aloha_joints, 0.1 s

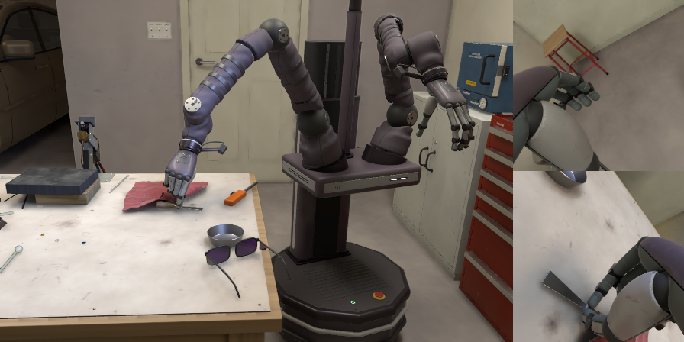R joints 42 10 -30 103 56 21 -98, 260 -725 777, -7 -23 -97, 90 -43 4, 0, tips 15 32 139, 15 49 140, 7 37 65, -9 37 58, -23 36 51. L joints -85 42 -54 94 -9 42 44, 555 -102 993, 0 0 -100, -100 0 0, 114, tips 15 24 137, 21 -109 141, 4 -109 141, -13 -110 136, -28 -111 118. Torso joints 370. Camera 1421 -958 1276, -88 35 -32, 37 93 2
[-1.488, 0.726, -0.935, 1.635, -0.154, 0.735, 0.764, 1.00, 0.015, 0.024, 0.137, 0.021, -0.109, 0.141, 0.004, -0.109, 0.141, -0.013, -0.110, 0.136, -0.028, -0.111, 0.118, 0.735, 0.176, -0.526, 1.793, 0.972, 0.371, -1.714, 0.00, 0.015, 0.032, 0.139, 0.015, 0.049, 0.140, 0.007, 0.037, 0.065, -0.009, 0.037, 0.058, -0.023, 0.036, 0.051, 0.370]

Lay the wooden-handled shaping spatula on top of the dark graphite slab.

[-1.489, 0.726, -0.935, 1.635, -0.154, 0.735, 0.764, 1.00, 0.015, 0.024, 0.137, 0.021, -0.109, 0.141, 0.004, -0.109, 0.141, -0.013, -0.110, 0.136, -0.028, -0.111, 0.118, 0.653, 0.114, -0.520, 1.892, 0.915, 0.275, -1.650, 0.00, 0.016, 0.045, 0.136, 0.017, 0.037, 0.135, 0.007, 0.037, 0.066, -0.009, 0.037, 0.058, -0.023, 0.036, 0.051, 0.370]
